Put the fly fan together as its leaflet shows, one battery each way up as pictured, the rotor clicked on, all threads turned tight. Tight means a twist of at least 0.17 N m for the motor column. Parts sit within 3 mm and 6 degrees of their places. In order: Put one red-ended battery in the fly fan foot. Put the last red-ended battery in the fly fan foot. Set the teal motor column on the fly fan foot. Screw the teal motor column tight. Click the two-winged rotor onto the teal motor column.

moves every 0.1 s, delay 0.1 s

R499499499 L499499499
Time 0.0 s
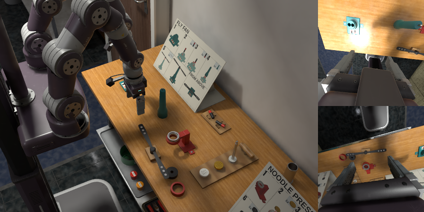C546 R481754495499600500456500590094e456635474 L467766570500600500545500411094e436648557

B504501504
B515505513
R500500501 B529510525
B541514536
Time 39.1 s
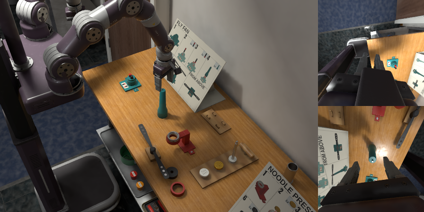C546 R509779549500600500435500424070e476662531 L402766637500600500598500520023e396640626

R499499499500500500500
hold
hold
hold
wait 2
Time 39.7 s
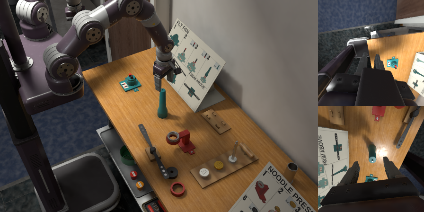C546 R509779549500600500435500424070e476662532 L402766637500600500598500520023e396640626

L500499499
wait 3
R496505499
R493513498
R494520498
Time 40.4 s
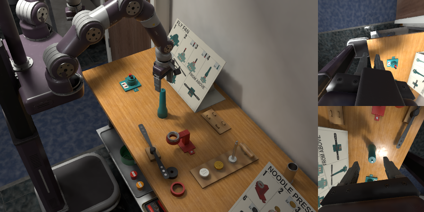C546 R508781549500600500435500424070e476663532 L402766637500600500598500520023e396640626

R497524499
R499526500
R499526499
R499522499
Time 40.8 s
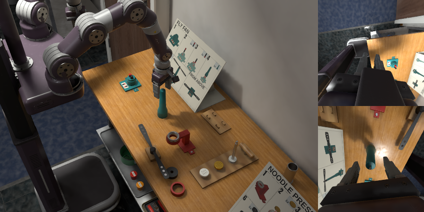C546 R507792549499600500435499424070e479670534 L402766637500600500598500520023e396640626

R499517499
R499509499
R499503499
hold
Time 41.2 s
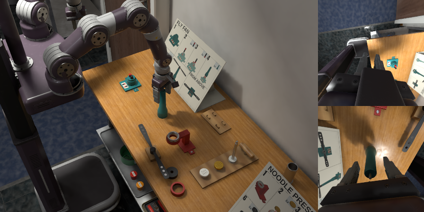C546 R507798549500600500435500424070e481677535 L402766637500600500598500520023e396640626

hold
R500499499501500500460
R500499499501500500460
R499499499500500500460
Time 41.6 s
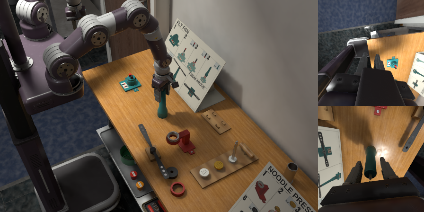C546 R507798549500600501435500424037e482677535 L402766637500600500598500520023e396640626

R499499499500500500470
R499497499
R499488499
R499477500
